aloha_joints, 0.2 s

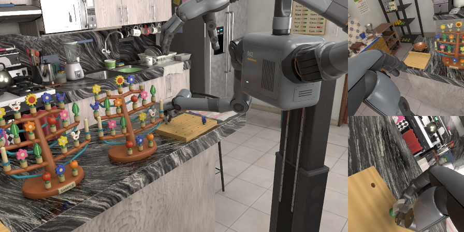R joints -16 13 44 87 -1 -39 4, 247 -734 60, -10 -34 -94, 68 -71 18, 5, tips 17 31 124, 25 61 125, 6 44 75, -13 40 67. L joints 78 100 -40 106 119 -73 27, 530 278 641, -2 -34 -94, -96 26 -7, 96, tips 17 13 122, 29 -106 123, 6 -107 125, -18 -107 121. Torso joints 885. Base. Camera 836 969 743, -33 -88 -35, -93 36 -3
[1.363, 1.744, -0.695, 1.852, 2.082, -1.281, 0.471, 1.00, 0.017, 0.013, 0.122, 0.029, -0.106, 0.123, 0.006, -0.107, 0.125, -0.018, -0.107, 0.121, -0.272, 0.230, 0.766, 1.526, -0.009, -0.682, 0.072, 0.06, 0.017, 0.031, 0.124, 0.025, 0.061, 0.125, 0.006, 0.044, 0.075, -0.013, 0.040, 0.067, 0.885, 0.000, 0.000, 0.000]

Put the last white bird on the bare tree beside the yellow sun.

[1.364, 1.743, -0.695, 1.852, 2.080, -1.281, 0.472, 1.00, 0.017, 0.013, 0.122, 0.029, -0.106, 0.123, 0.006, -0.107, 0.125, -0.018, -0.107, 0.121, -0.274, 0.230, 0.766, 1.529, -0.007, -0.685, 0.072, 0.00, 0.017, 0.035, 0.124, 0.025, 0.058, 0.125, 0.006, 0.044, 0.075, -0.013, 0.040, 0.067, 0.885, 0.000, 0.000, 0.000]
